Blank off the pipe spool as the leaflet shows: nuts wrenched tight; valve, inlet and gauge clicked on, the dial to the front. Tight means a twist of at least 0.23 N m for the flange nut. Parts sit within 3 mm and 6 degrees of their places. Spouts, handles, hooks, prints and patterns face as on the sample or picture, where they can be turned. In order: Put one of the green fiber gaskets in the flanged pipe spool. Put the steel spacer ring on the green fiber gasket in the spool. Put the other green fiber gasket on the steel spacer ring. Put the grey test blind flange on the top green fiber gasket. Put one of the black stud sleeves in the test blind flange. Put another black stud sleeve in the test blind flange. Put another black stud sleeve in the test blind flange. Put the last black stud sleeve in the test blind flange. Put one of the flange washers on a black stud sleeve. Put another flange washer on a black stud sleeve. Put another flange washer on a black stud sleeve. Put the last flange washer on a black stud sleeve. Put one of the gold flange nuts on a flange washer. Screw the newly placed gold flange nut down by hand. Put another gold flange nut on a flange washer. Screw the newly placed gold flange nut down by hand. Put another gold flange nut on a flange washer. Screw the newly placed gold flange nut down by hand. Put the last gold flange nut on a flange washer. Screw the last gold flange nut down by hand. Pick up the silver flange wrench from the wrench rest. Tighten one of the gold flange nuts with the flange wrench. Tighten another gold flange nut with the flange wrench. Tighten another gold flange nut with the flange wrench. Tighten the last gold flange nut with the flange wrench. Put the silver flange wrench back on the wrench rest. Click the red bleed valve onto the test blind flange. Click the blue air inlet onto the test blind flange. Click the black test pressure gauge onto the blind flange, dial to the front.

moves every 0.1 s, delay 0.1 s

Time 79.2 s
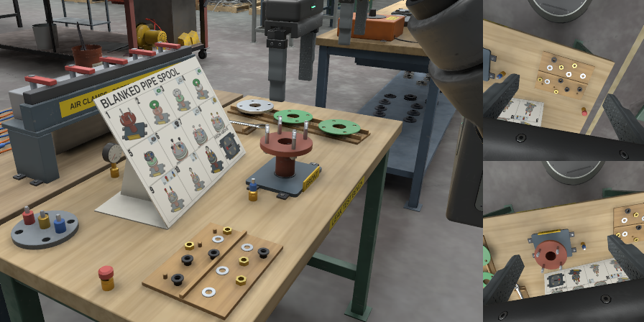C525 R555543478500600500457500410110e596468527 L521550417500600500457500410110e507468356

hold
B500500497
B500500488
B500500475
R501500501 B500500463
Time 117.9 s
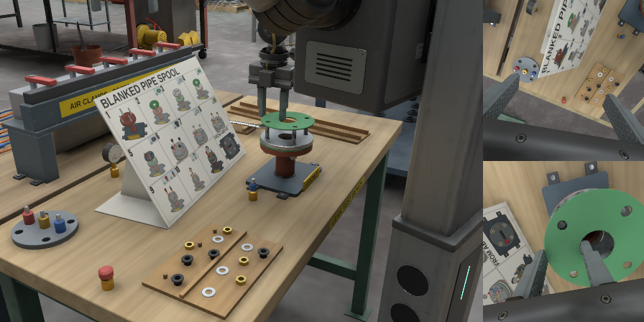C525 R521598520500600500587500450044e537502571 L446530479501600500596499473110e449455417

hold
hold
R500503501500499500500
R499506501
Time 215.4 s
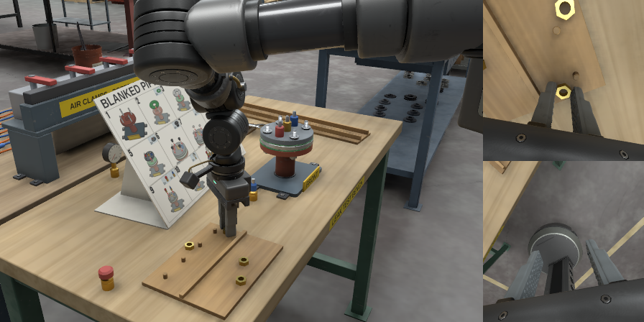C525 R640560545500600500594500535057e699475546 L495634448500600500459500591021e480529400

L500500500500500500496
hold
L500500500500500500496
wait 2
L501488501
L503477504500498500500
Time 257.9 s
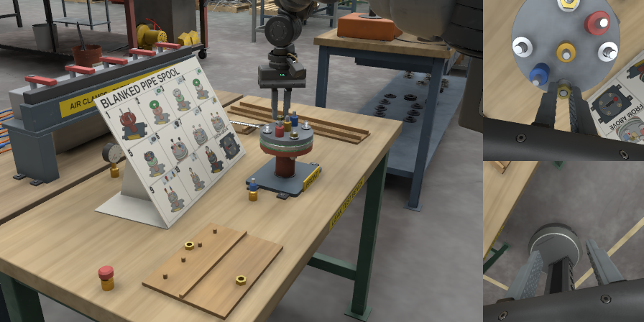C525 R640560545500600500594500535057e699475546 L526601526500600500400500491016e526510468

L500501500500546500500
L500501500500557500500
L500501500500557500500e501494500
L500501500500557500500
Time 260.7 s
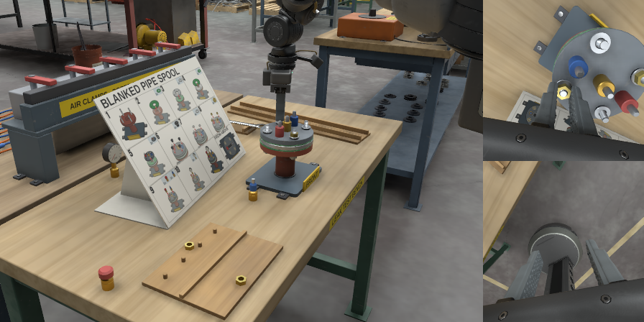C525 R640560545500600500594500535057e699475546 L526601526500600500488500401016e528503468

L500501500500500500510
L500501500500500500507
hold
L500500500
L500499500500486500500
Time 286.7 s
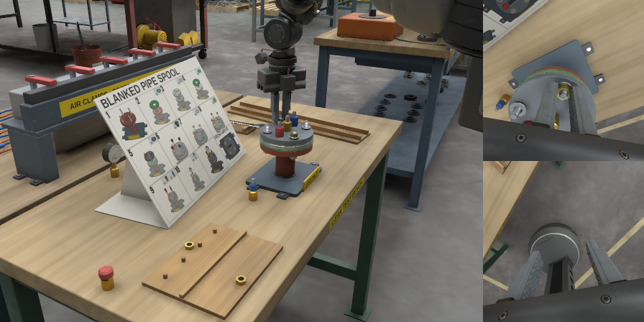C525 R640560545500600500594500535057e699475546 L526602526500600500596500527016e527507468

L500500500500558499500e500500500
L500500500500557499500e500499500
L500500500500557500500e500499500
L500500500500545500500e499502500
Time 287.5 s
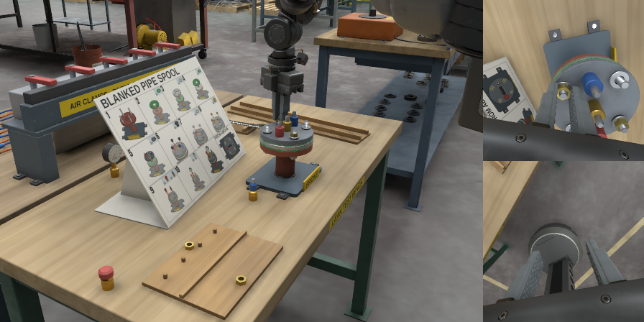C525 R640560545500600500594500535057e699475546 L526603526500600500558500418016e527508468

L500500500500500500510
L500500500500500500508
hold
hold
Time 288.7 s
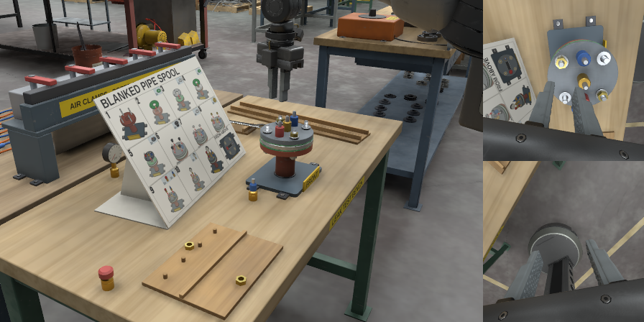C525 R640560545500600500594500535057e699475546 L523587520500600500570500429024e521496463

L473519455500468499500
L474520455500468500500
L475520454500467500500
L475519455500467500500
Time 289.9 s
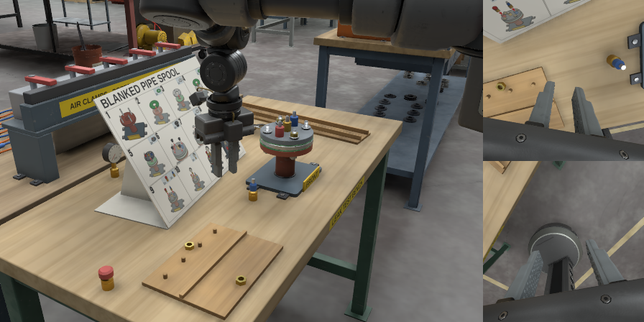C525 R640560545500600500594500535057e699475546 L492611464500600500582500557024e482513412

L474520454500467500500
L474519455500468500500
L476518458500470500500e496508463
L479517463500473500500
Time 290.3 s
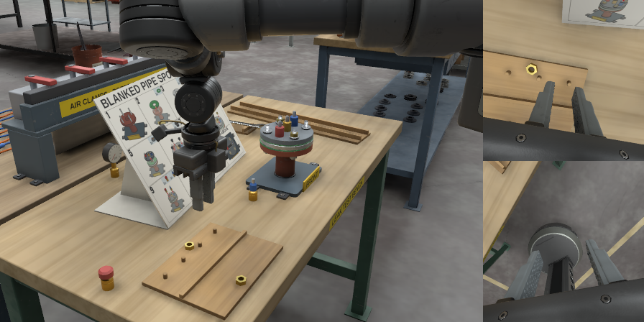C525 R640560545500600500594500535057e699475546 L482619445500600500548500588024e479519394

L485516473500480500500
L492517485500489500500
L497515495
hold
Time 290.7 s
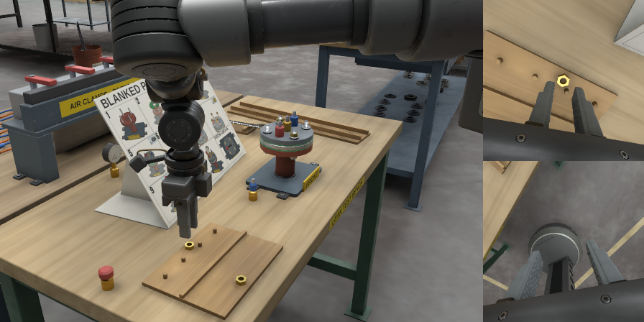C525 R640560544500600500594500535057e699475546 L477626435500600500525500597024e479523384

hold
hold
hold
L500505500
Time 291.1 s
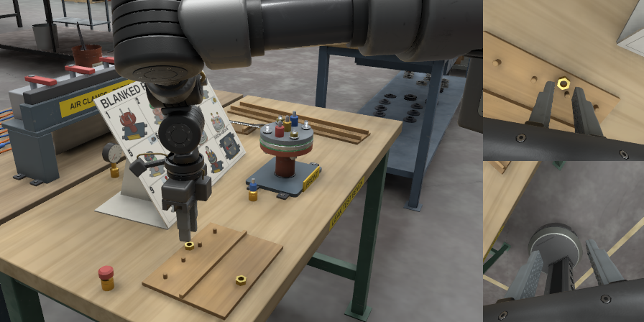C525 R640560545500600500594500535057e699475546 L477627435500600500525500597024e479524384

L500511500
L500512500
L500510500
L501509500
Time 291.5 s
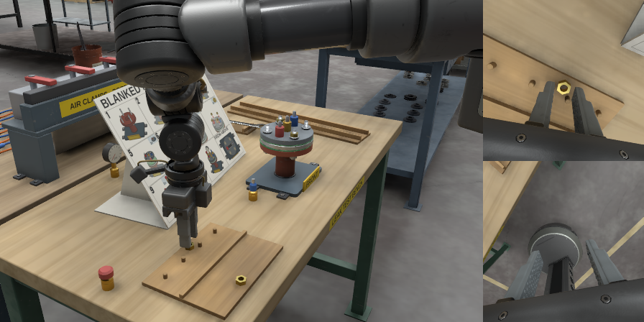C525 R640560545500600500594500535057e699475546 L477631435500600500525500597024e479526385

L501509500
hold
L500502500
hold
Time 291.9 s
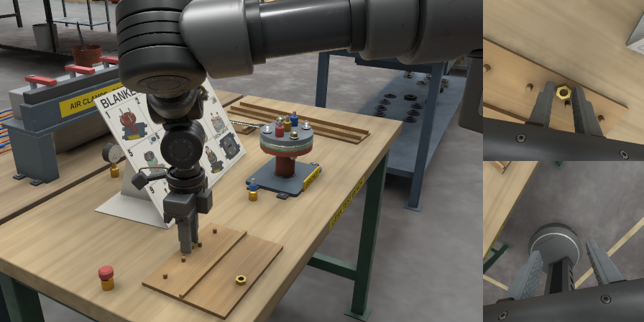C525 R640560545500600500594500535057e699475546 L477634435500600500525500597024e479527386

L500500500500500500496
hold
hold
L500500500500500500496
hold
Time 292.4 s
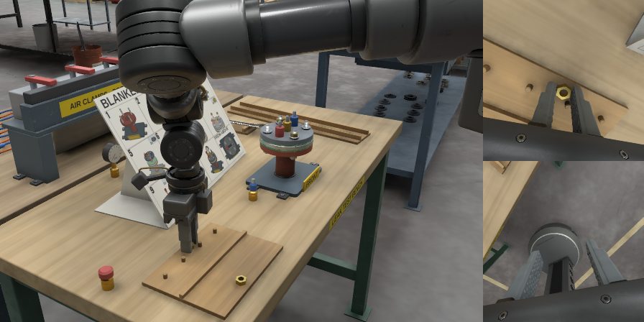C525 R640560545500600500594500535057e699475546 L477634435500600500525500597020e479528386

L500500500500500500496
hold
L500500500500500500496
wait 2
L500488500
L501476500500499500500
L506472498500496500500
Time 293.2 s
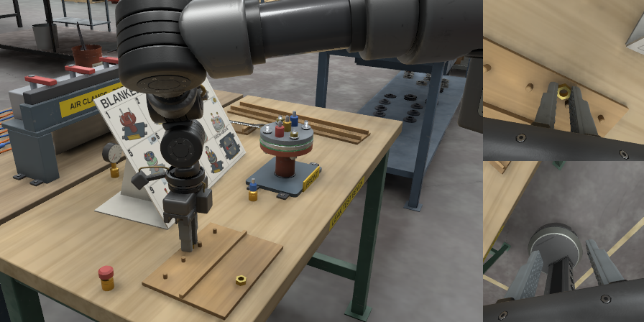C525 R640560545500600500594500535057e699475546 L477632435500600500525500597016e479527385

L513475498499493500500
L520479510499487500500
L525481526500482499500e500493524
L530482538500478499500e501492537
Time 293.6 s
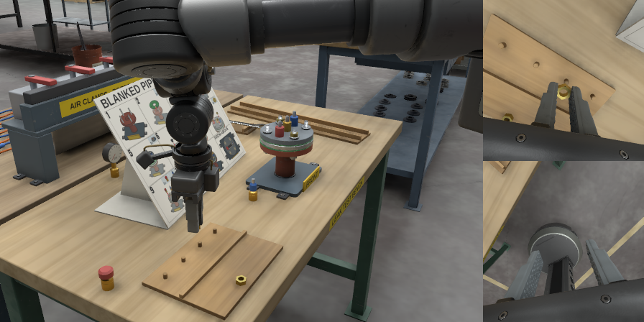C525 R640560544500600500594500535057e699475546 L481622436500600500515500599016e479522384

L532480543500476500500
L533479543499475500500
L534478543500474500500
L534479543500474500500e511484549
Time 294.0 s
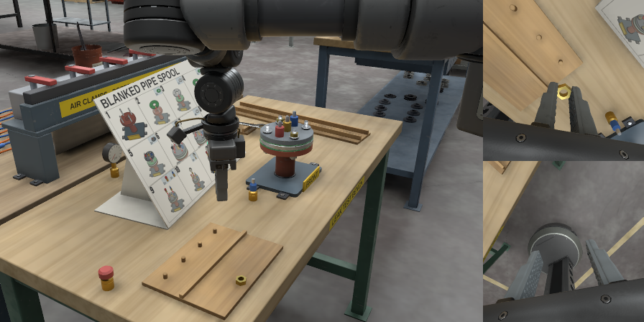C525 R640560545500600500594500535057e699476545 L494614453500600500482500598016e479519400

L534479543500474500500e515480550
L534478544500474499500e520475551
L534479543500474499500e522475547
L533478543500475500500e526475547
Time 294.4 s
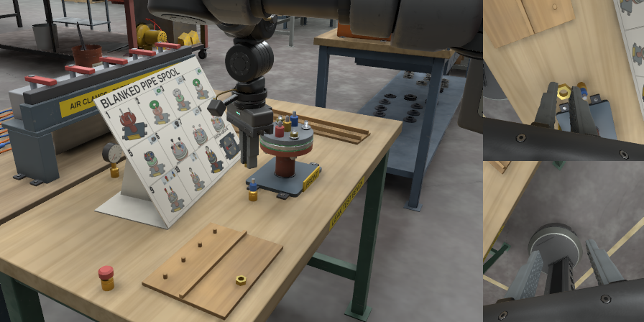C525 R640560545500600500594500535057e699475546 L507605471500600500447500585016e485512421

L533479542500475500500e527482543
L533478544501474500500e530483542
L533480543500474500500e532483539
L533478544500474500500e535483538
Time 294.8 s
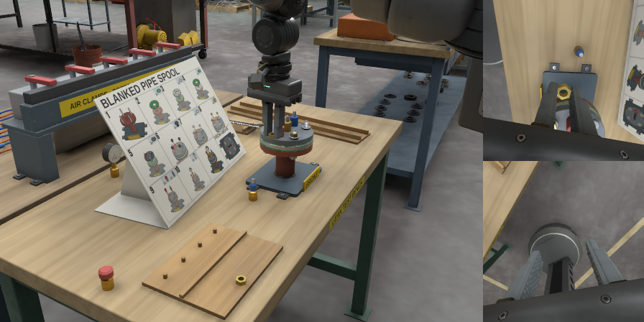C525 R640560545500600500594500535057e699475546 L521596489500600500421500561016e496503439

L534479542500475500500e539482536
L533479542501475500500e539486533
L531482540501476500500e538492530
L524494531501481500500
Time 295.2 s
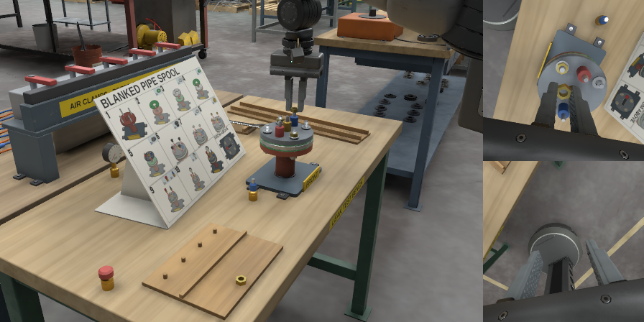C525 R640560545500600500594500535057e699475546 L534587507500600500404500529016e511496455

L516508521500488500500
L507520510500494500500
L502524504
L499524500
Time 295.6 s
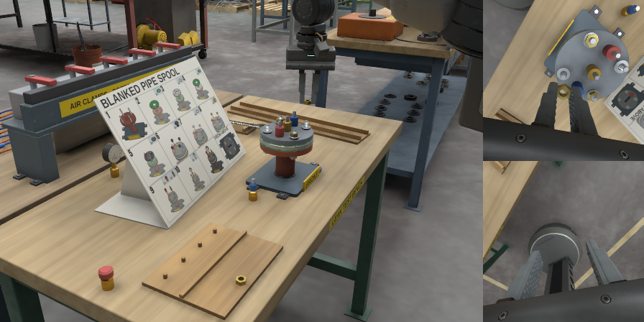C525 R640560545500600500594500535057e699475546 L541589517500600500400500509016e521499463

L500521499
L500513499
hold
hold
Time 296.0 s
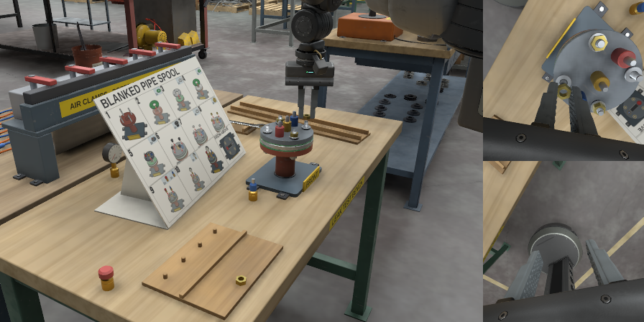C525 R640560545500600500594500535057e699475546 L541597517500600500400500509016e521505464

hold
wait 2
L500503500
L500507500500499500500
L500509500
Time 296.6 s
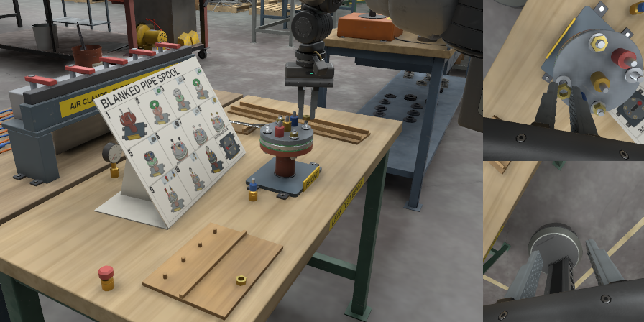C525 R640560545500600500594500535057e699475546 L541598517500600500400500509016e521506464

L500509500
hold
hold
L500501500
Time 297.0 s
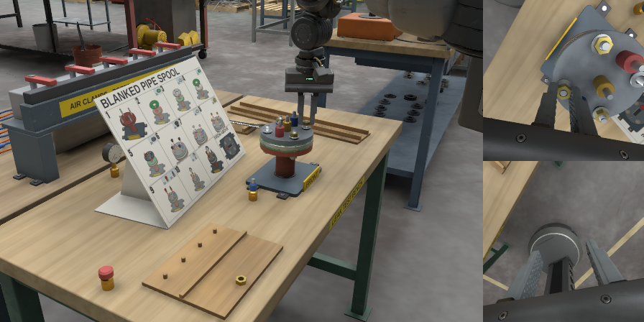C525 R640560545500600500594500535057e699475546 L541601517500600500400500508016e521508465

hold
hold
L500501500500524500500
L500501500500547500500e506487502
L500501500500559500500
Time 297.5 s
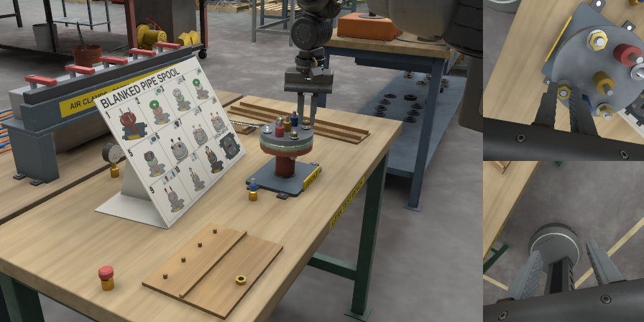C525 R640560545500600500594500535057e699475546 L541601517500600500404500529016e521507465

L500501500500558500500
L500501500500558500500
L500501500500559500500
L500501500500559500500
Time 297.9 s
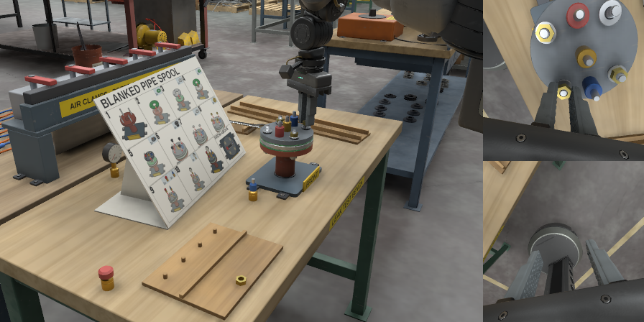C525 R640560545500600500594500535057e699475546 L541601517500600500458500591016e524502466

L500501500500558500500e501497500
L500501500500559500500e497503499
L500501500500559500500e498502499
L500501500500559500500e500501500
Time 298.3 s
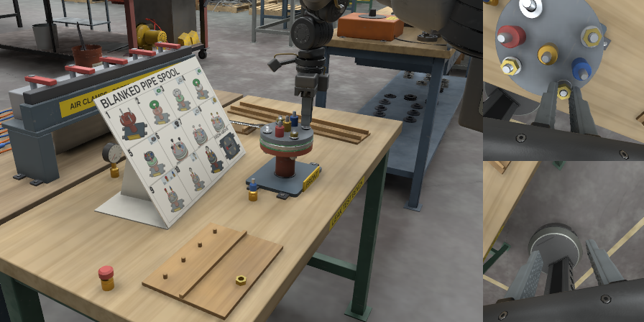C525 R640560545500600500594500535057e699475546 L541601517500600500539500592016e525500466

L500500500500559500500e500501500
L500501500500559500500e499499499
L500501500500559500500e500500500
L500500500500559500500e499502500
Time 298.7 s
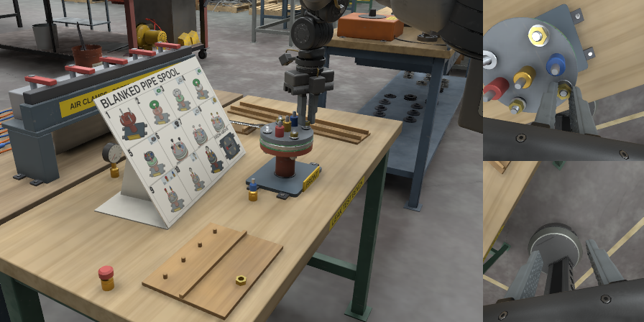C525 R640560545500600500594500535057e699475546 L541601517500600500595500532016e525499466

L500500500500559499500e499502500
L500501500500559499500e500500500
L500500500500559500500e501498500
L500500500500559500500e500500500
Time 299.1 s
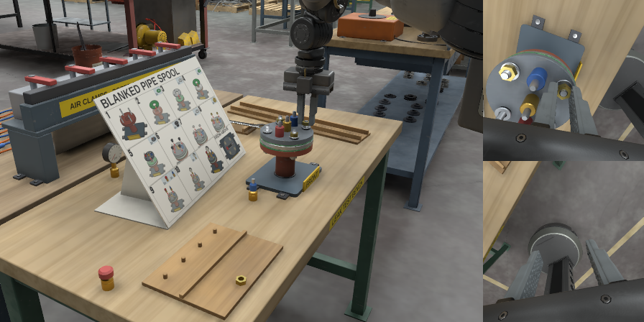C525 R640560545500600500594500535057e699475546 L541601517500600500587500451016e525500466

L500500500500559500500e500500500
L500500500500558500500e500500500
L500500500500559500500e500500500
L500500500500559500500
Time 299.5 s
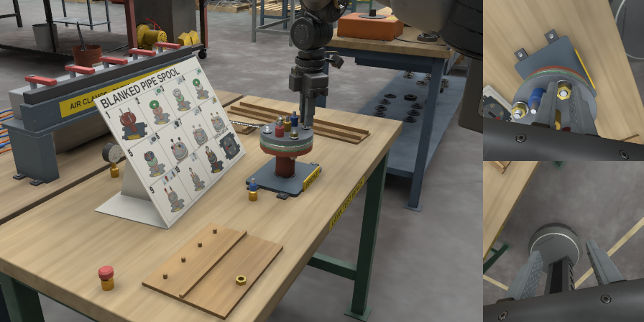C525 R640560545500600500594500535057e699475546 L541601517500600500521500402016e525499466

L500500500500555500500
L500500500500536500500
L500500500500514500500
hold
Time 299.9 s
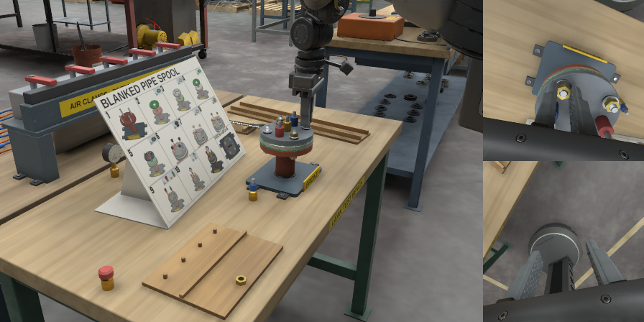C525 R640560545500600500594500535057e699475546 L541601517500600500460500408016e527497467

hold
L500500500500500500510
L500500500500500500507
hold
hold
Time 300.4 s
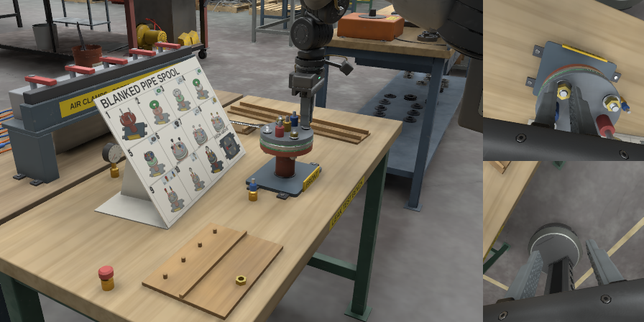C525 R640560545500600500594500535057e699475546 L541601517500600500459500409017e527496467

L500500500500496500500
L500500499500476500500
L500500499500454500500
L500500499500442500500
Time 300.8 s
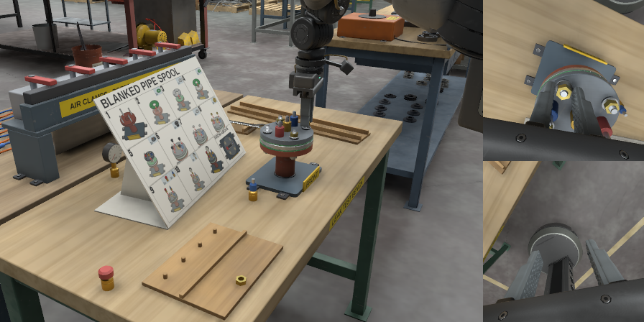C525 R640560545500600500594500535057e699475546 L541601518500600500472500404023e527497466

L500500500500439500500
L500501500500438500500
L500500500500439500500
L500500500500440500500
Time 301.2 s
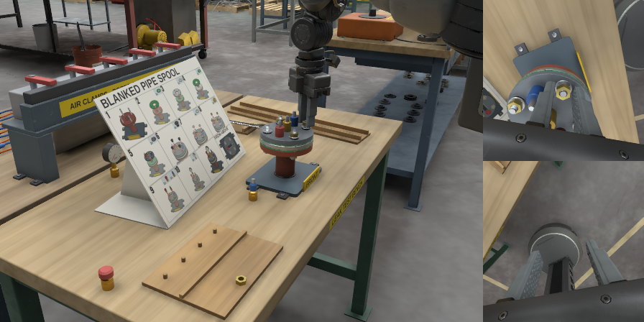C525 R640560545500600500594500535057e699475546 L541601517500600500554500416023e523504465

L500500500500439500500
L500500500500439500500e497509499
L500500500500439500500
L500500500500439500500e500501500
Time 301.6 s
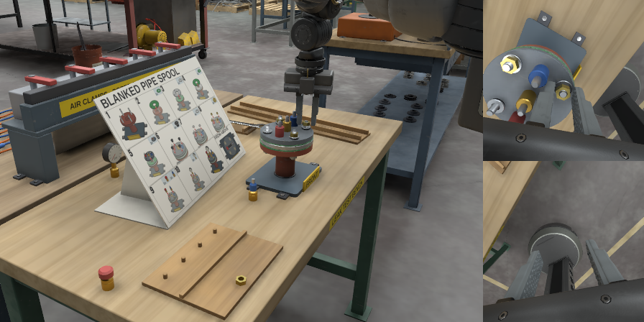C525 R640560545500600500594500535057e699475546 L541601517500600500599500486023e521509465

L500500499500439500500e501496500
L500499500500440500500
L501500500500439500500e500500500
L500500500500439500500e502497501
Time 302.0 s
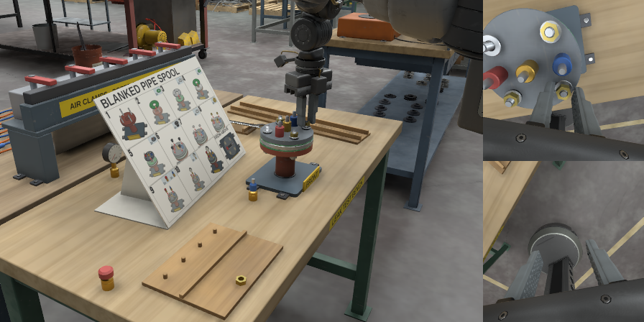C525 R640560545500600500594500535057e699476546 L541601517500600500574500567023e520510464

L500500499499439500500e502498501
L500500500500438500500e500500500
L500499500500439500500e500500500
L500499500500439500500e500500500
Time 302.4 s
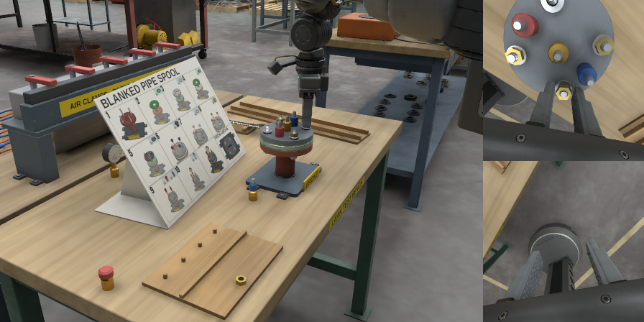C525 R640560545500600500594500535057e699476546 L541602517500600500496500600023e521509464

L500500500500439500500e499502500
L500500500500438500500e500500500
L500500499500439500500e500500500
L500501499500439500500e500501500
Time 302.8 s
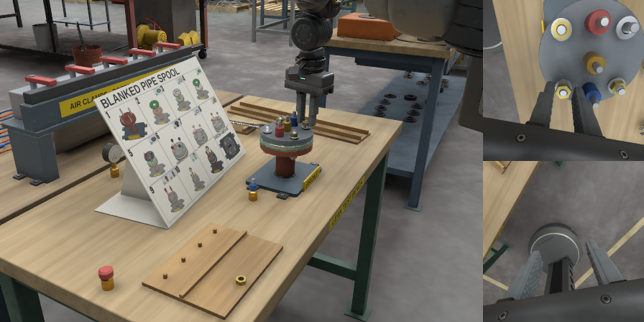C525 R640560545500600500594500535057e699475546 L541601518500600500421500562023e520510464

L500500500500443500500e500499500
L500500499500463499500
L500499500500486499496
hold
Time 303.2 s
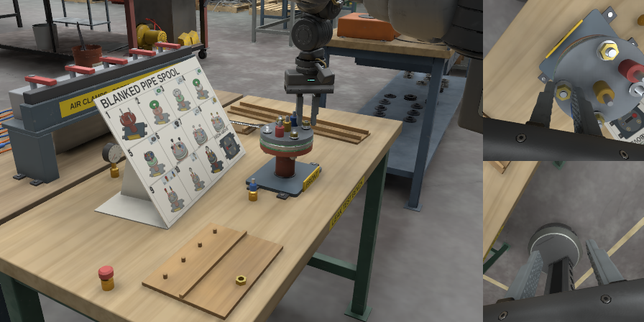C525 R640560545500600500594500535057e699475546 L541601517500600500400500492023e520510464

hold
L500500500500500500496
hold
L500500500500500500496
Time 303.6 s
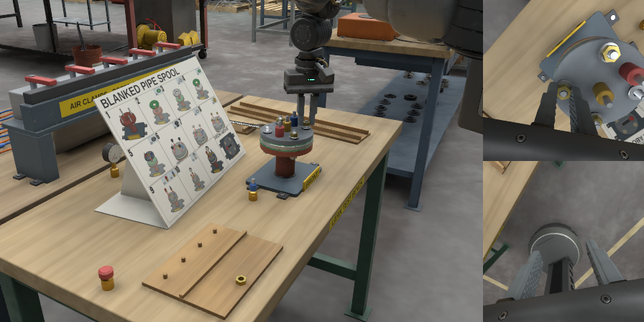C525 R640560545500600500594500535057e699475546 L541601517500600500401501490017e520510464

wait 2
L500500500500504500500
L500500500500524500500
L500500500500547500505
L500500500500559501500e506484502
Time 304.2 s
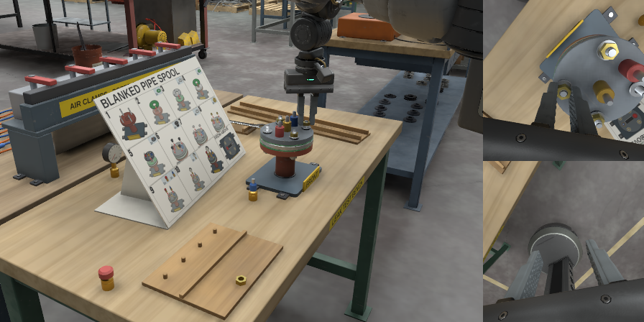C525 R640560545500600500594500535057e699475546 L541601517501600500400501503016e520509464

L500500500500560501500
L500500500500561500500
L500500500500561500500e508484502
L500500500500561500500
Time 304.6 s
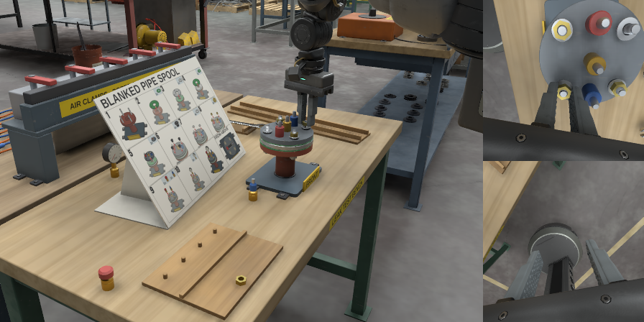C525 R640560545500600500594500535057e699475546 L541601517500600500436500577016e523504465

L500500500500561500500e505491501
L500500500501562500500e500499500
L500500500501561500500e498501499
L500500500500560500500e500500500
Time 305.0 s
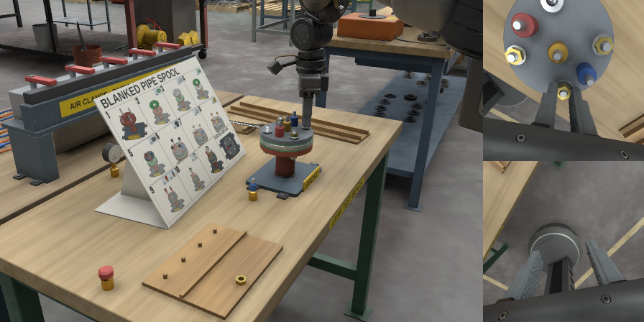C525 R640560545500600500594500535057e699475546 L541601517500600500518500598016e525500466

L500500500500561500500e500500500
L500500500500562500500e499499499
L500500500500562500500e498502499
L500500500500561499500
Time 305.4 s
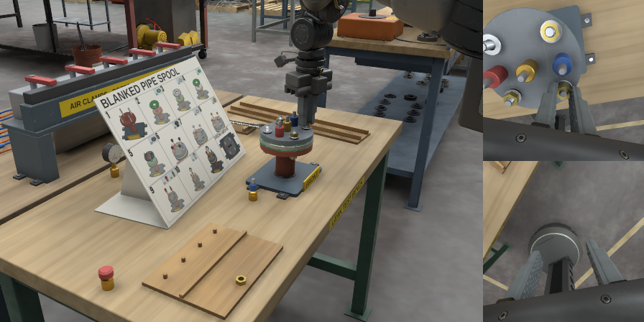C525 R640560545500600500594500535057e699475546 L541602517500600500587500550016e525500466

L500500500500561499500e499499499
L500500500500562500500e500500500
L500500500500561500500e499502500
L500500500500562500500e500500500
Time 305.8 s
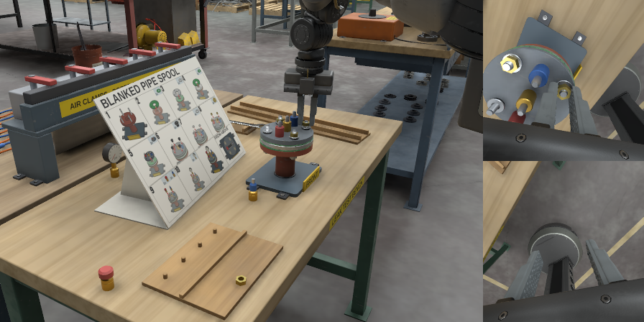C525 R640560545500600500594500535057e699475546 L541602517500600500594500466016e525500466

L500500500500561499500e499499499
L500500500500561499500e498501499
L500500500500561500500
L500500500500561500500
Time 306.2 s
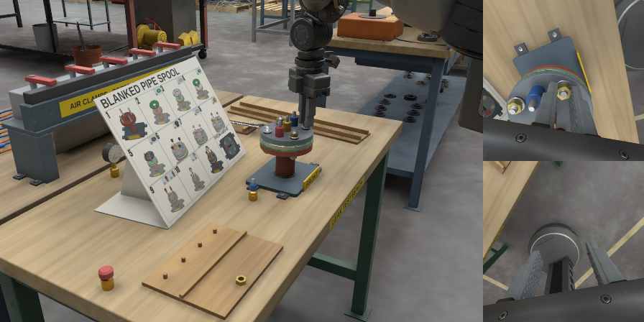C525 R640560545500600500594500535057e699475546 L541602517500600500534500406016e525500466

L500500500500557500500
L500500500500538500500
hold
hold
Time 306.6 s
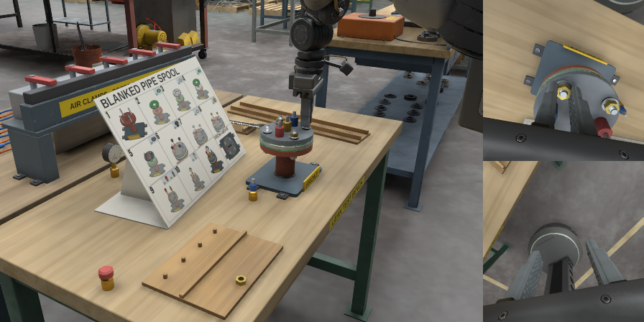C525 R640560545500600500594500535057e699475546 L541602517500600500461500408016e528496467

hold
L500500500500500500510
L500500500500500500507
hold
